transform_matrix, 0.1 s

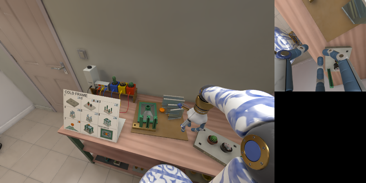R 395 -38 201, -1 -1 -100, 55 -83 0, 35, tips 0 -45 147, 13 8 147, -13 8 147. Base. Camera 22 173 722, 74 19 -64, 25 -97 0
matrix: 0.834 0.552 -0.011 0.395 0.552 -0.834 -0.013 -0.038 -0.016 0.005 -1.000 0.201; gripper: 0.035; thumb: 0.000 -0.045 0.147; index: 0.013 0.008 0.147; middle: -0.013 0.008 0.147
base: 0.000 0.000 0.000

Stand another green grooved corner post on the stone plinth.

matrix: 0.899 0.437 -0.010 0.404 0.437 -0.899 -0.006 0.018 -0.012 0.001 -1.000 0.197; index: 0.014 0.008 0.147
